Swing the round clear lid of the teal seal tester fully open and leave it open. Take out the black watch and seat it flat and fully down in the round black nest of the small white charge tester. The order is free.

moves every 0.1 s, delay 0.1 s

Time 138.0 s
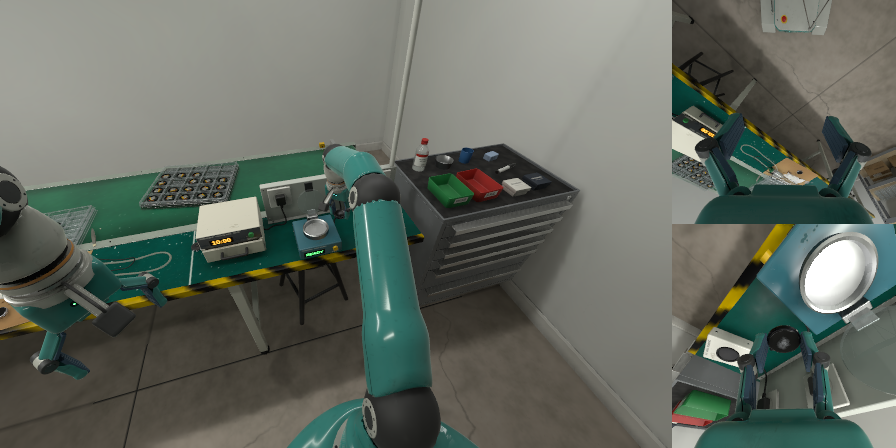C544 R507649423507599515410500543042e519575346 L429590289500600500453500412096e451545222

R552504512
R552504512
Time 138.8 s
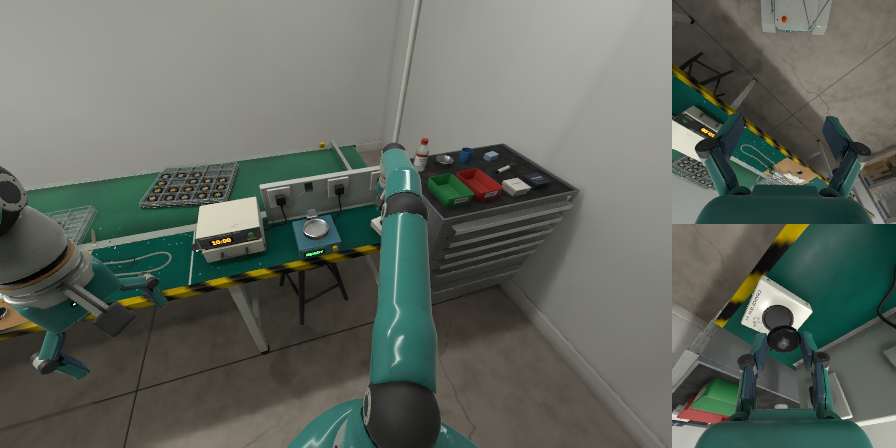C544 R548653433507599515410500543042e536590352 L429590289500600500453500412096e450545222

R504500501
hold
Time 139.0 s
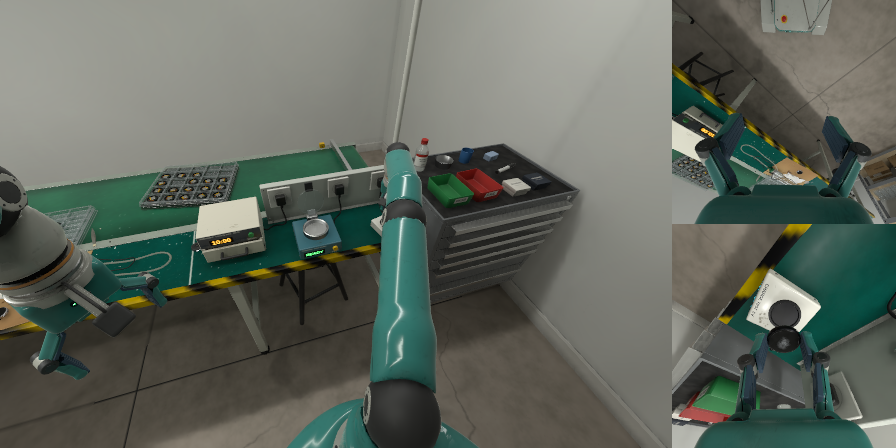C544 R550653433507599514410501543042e537596354 L429590289500600500453500412096e450545222

hold
hold
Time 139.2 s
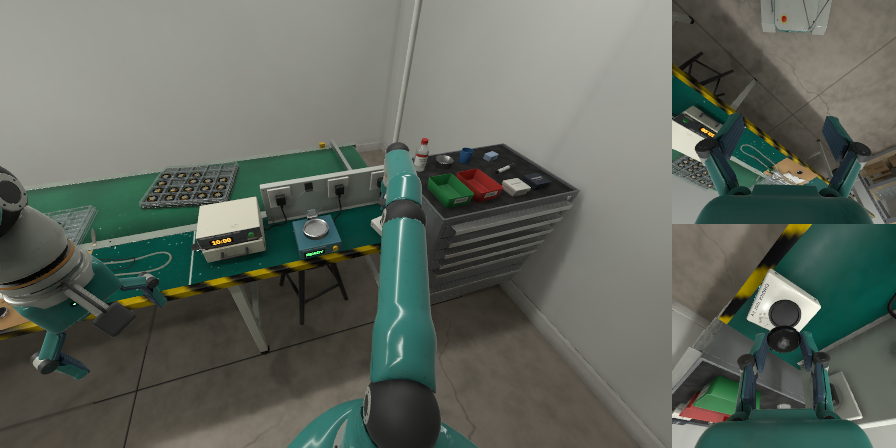C544 R550653433508599514410501543042e537596354 L429590289500600500453500412096e451545222

hold
hold
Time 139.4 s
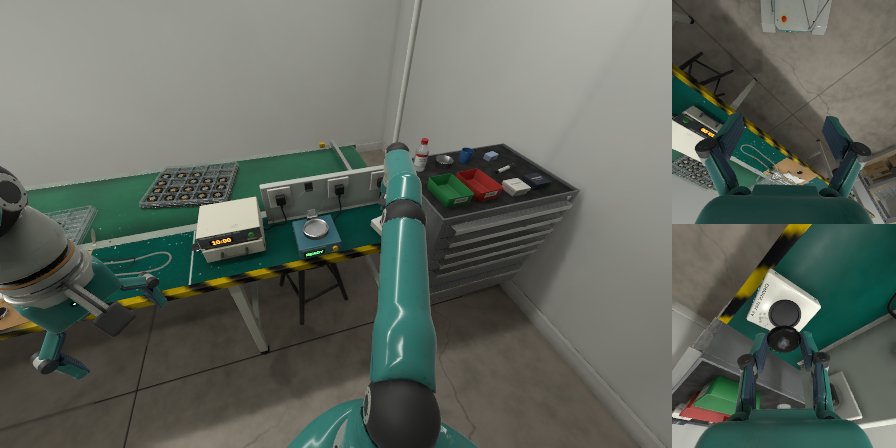C544 R550653433508599514410501543042e537596354 L429590289500600500453500412096e451545222

R500511500
R499524500
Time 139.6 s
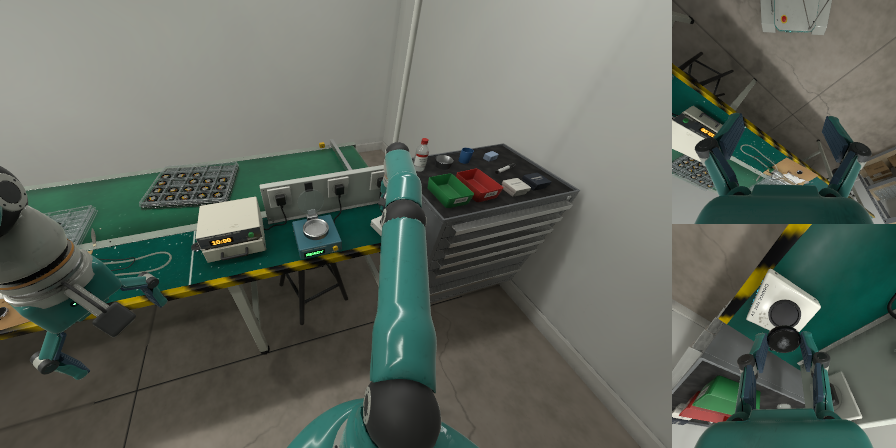C544 R550653433508599514410501543042e537596354 L429590289500600500453500412096e451545222

R499529500501500501500
R500524500
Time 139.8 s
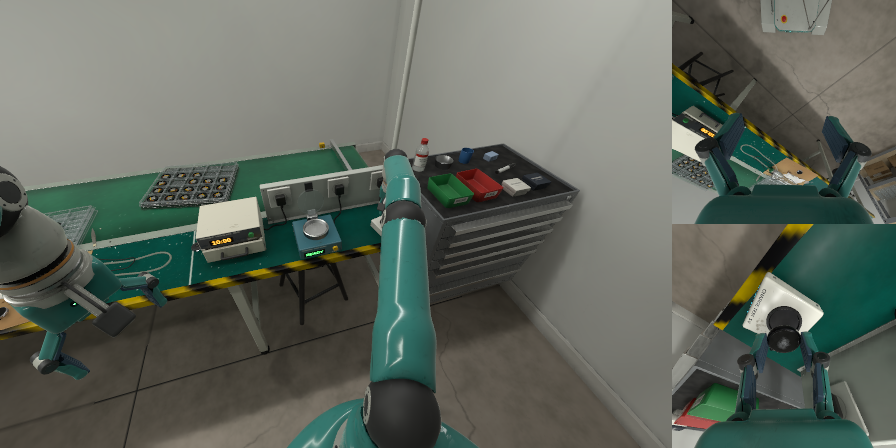C544 R549660433508599514409501543042e538597354 L429590289500600500453500412096e450545222

R501516500
R501510500
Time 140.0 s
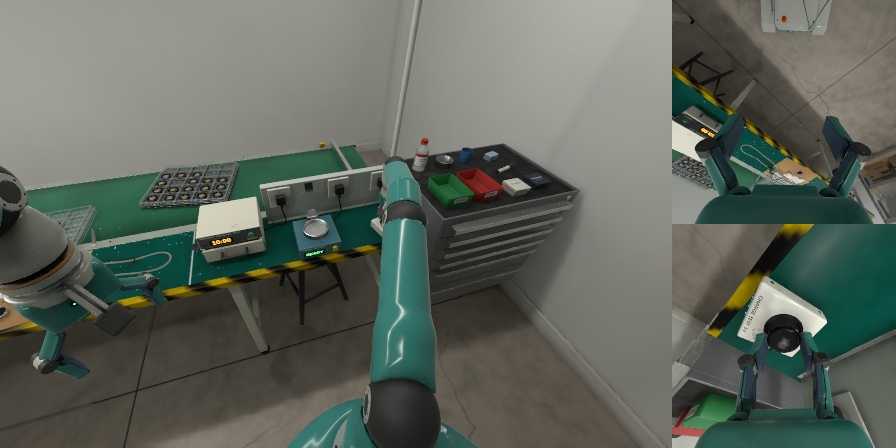C544 R550665433507599515410500543042e538597354 L429590289500600500453500412096e451545222

R500505500
hold
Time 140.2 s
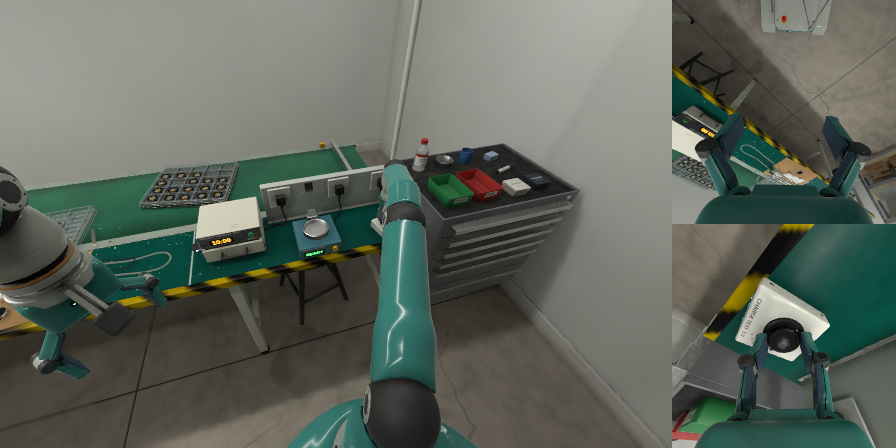C544 R550667433507599515410500543042e538598354 L429590289500600500453500412096e450545222

hold
R500499500499500500514
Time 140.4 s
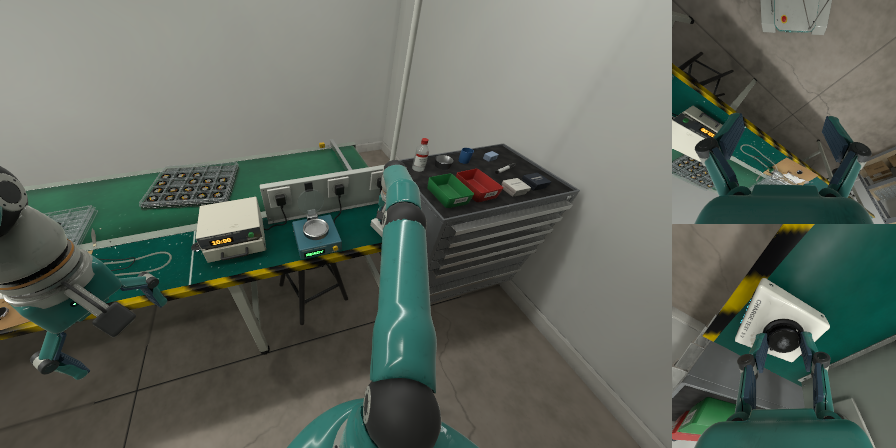C544 R550667434507599515410500543042e538598354 L429590289500600500453500412096e450545222

hold
hold
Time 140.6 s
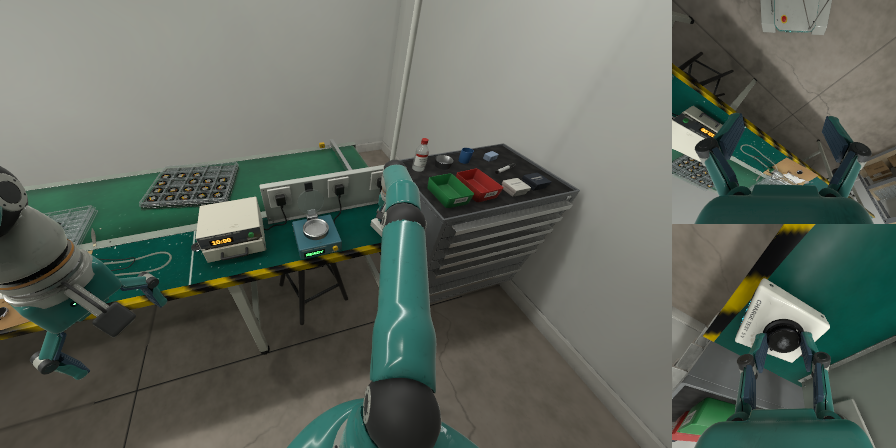C544 R549667434507599514410500543046e538599354 L429590289500600500453500412096e450545222

hold
hold
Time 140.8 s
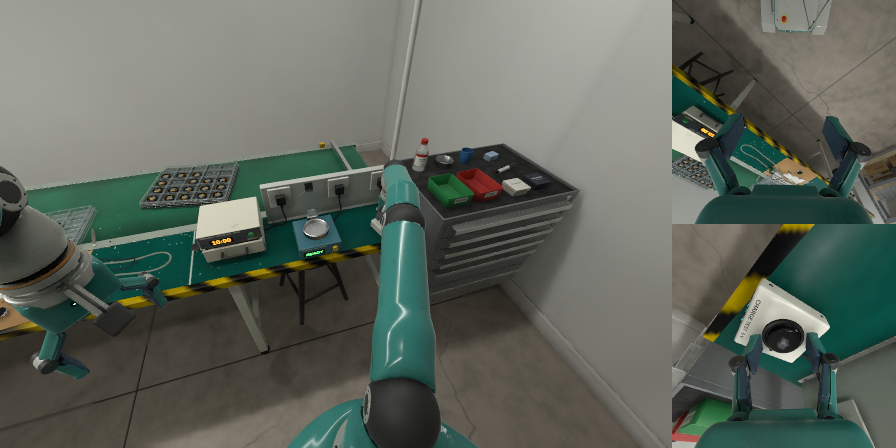C544 R549667434507599514410500543056e538600354 L429590289500600500453500412096e451545222

hold
R501493500
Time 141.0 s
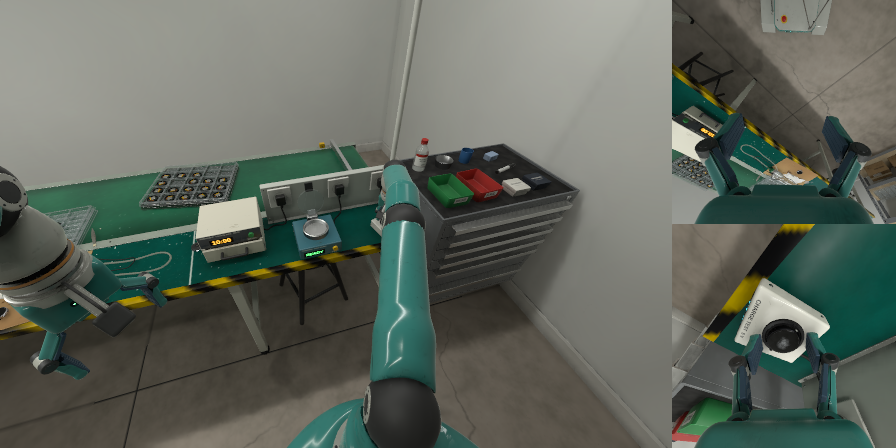C544 R549667434507599514410500543056e538600354 L429590289500600500453500412096e450545222

R501483500
R500471496501500500504
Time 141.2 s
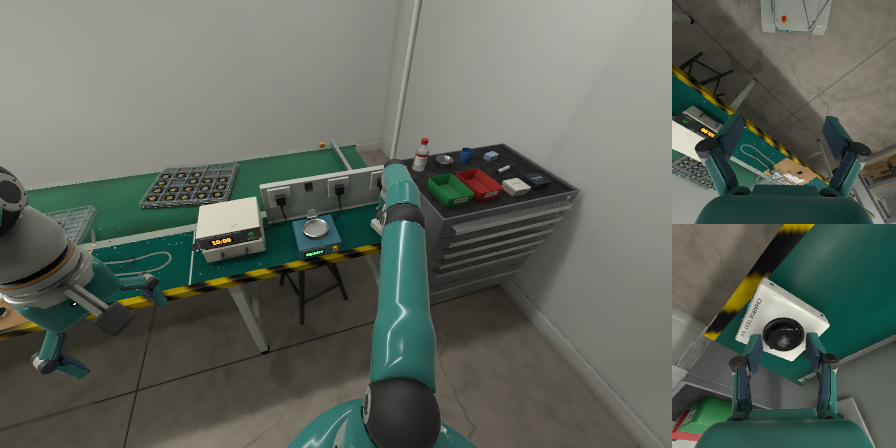C544 R550666434507599514410500543056e538599354 L429590289500600500453500412096e451545222

R498463489
R497462482500500500511
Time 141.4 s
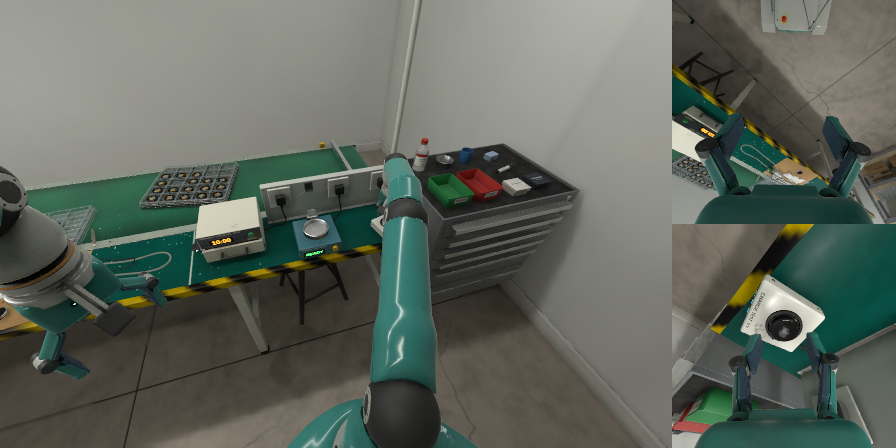C544 R549659432507599515410500543057e538595353 L429590289500600500453500412096e451545222

R497467476
R497475476499500500503
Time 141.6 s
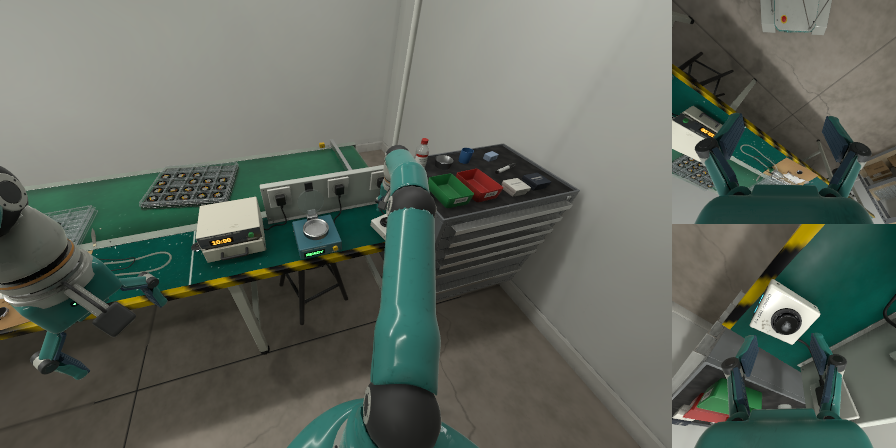C544 R549651428507599515410500543067e539585350 L429590289500600500453500412096e451545222

R497482481
R498489488
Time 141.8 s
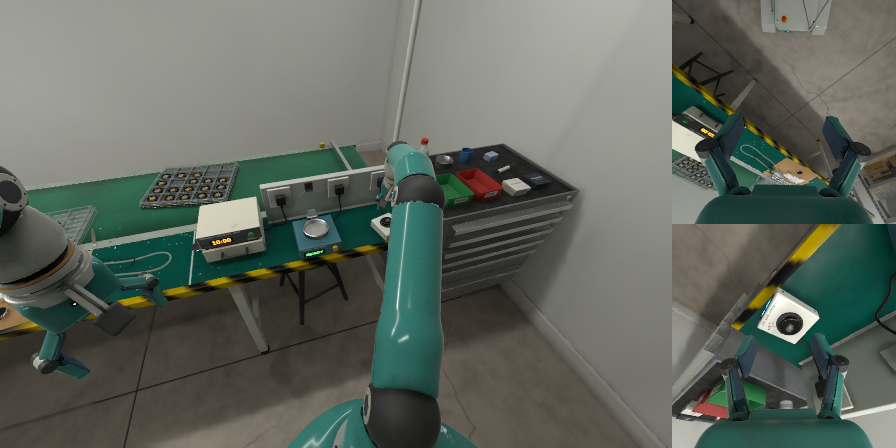C544 R548647423507599515410500543070e539575345 L429590289500600500453500412096e450545222

R499495495500500500500
hold
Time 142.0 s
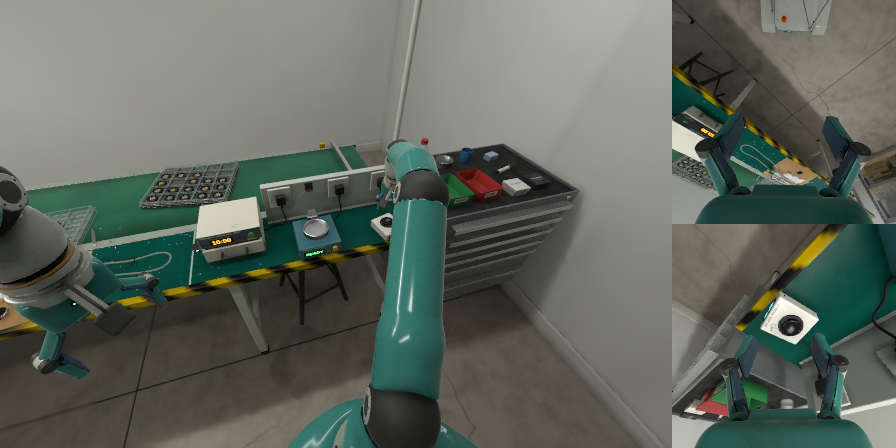C544 R548645421507599515410500543070e539571343 L429590289500600500453500412096e451545222

hold
R501499500
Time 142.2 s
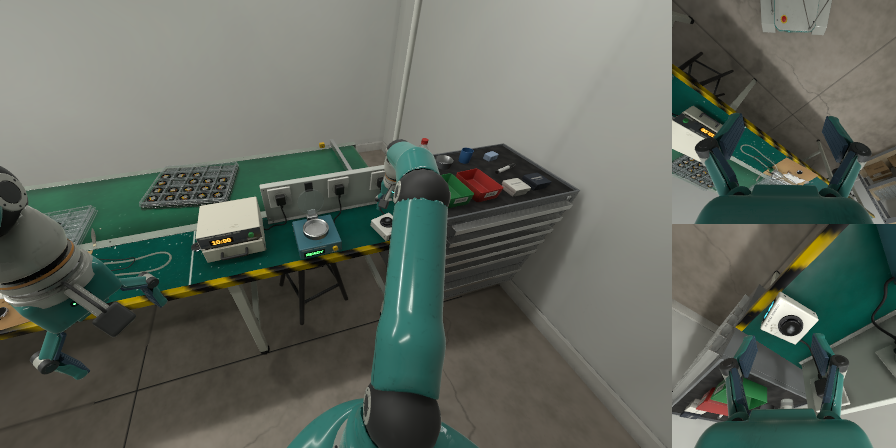C544 R548645421507599515410500543070e539571343 L429590289500600500453500412096e451545222

hold
hold
hold
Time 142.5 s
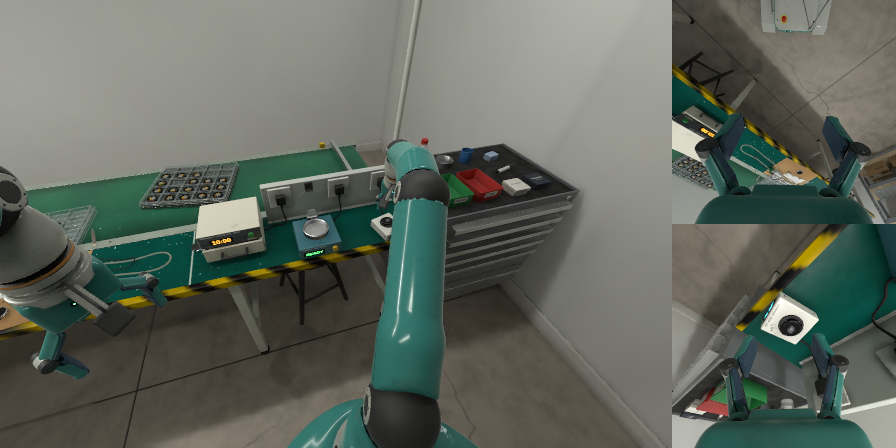C544 R548645421507599515410500543070e539571343 L429590289500600500453500412096e451545222

hold
hold
hold
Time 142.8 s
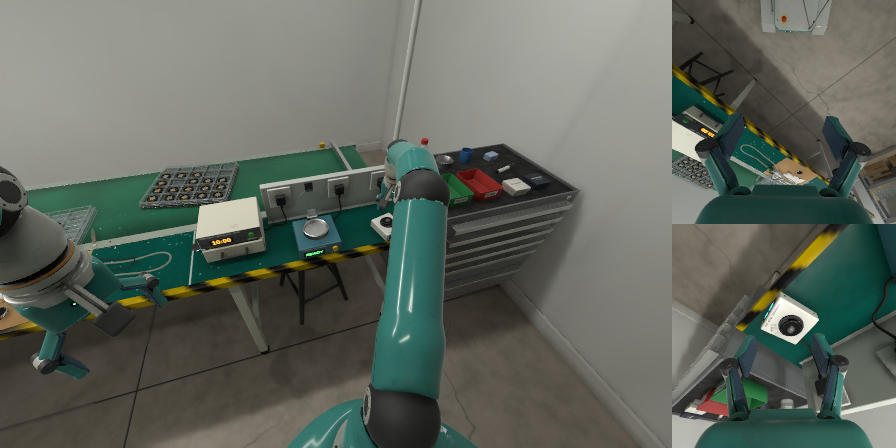C544 R548645421507599515410500543070e539571343 L429590289500600500453500412096e451545222

hold
hold
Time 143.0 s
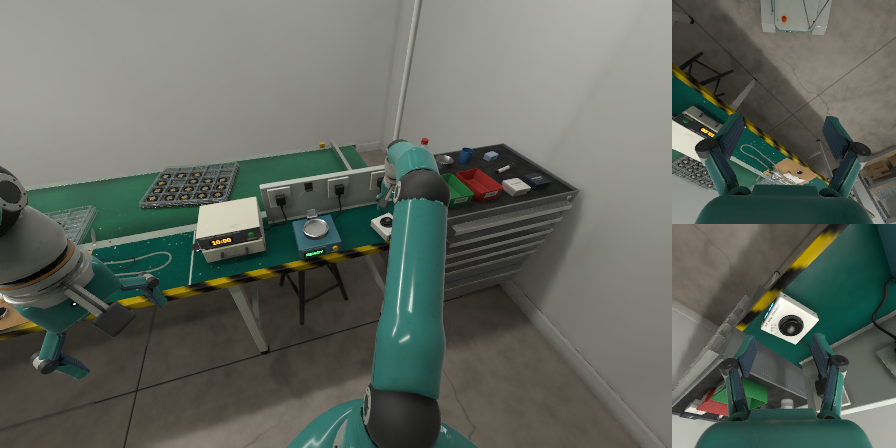C544 R548645421507599515410500543070e539571343 L429590289500600500453500412096e450545222

hold
hold
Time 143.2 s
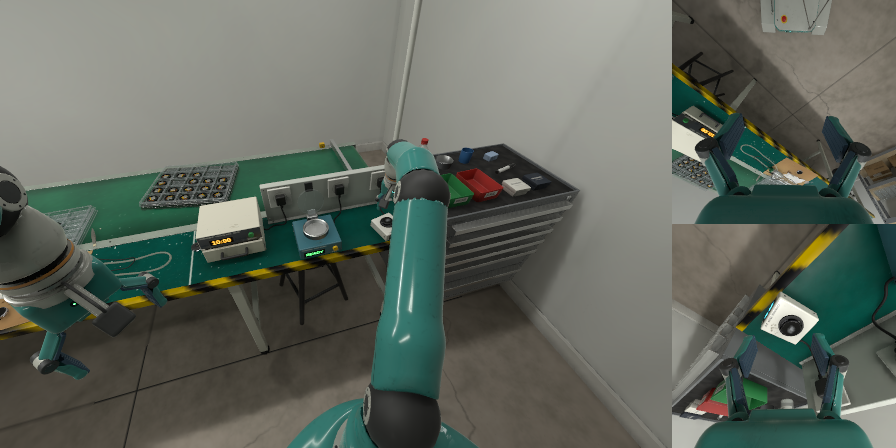C544 R548645421507599515410500543070e539571343 L429590289500600500453500412096e450545222

hold
hold
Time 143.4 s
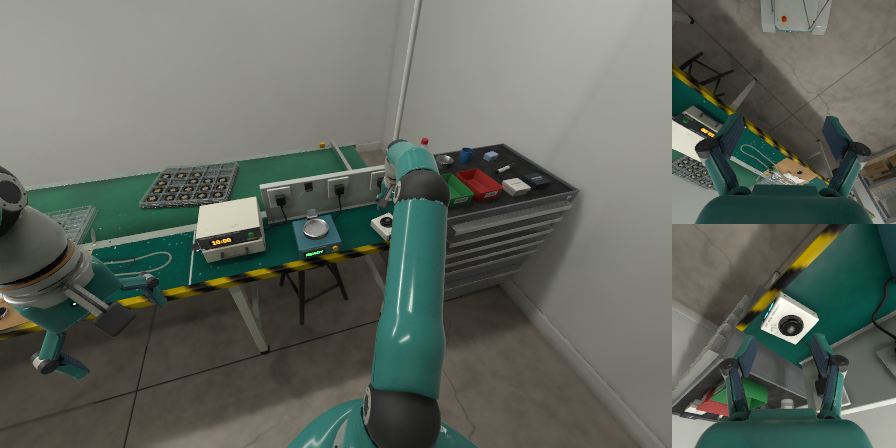C544 R548645421507599515410500543070e539571343 L429590289500600500453500412096e450545222

done
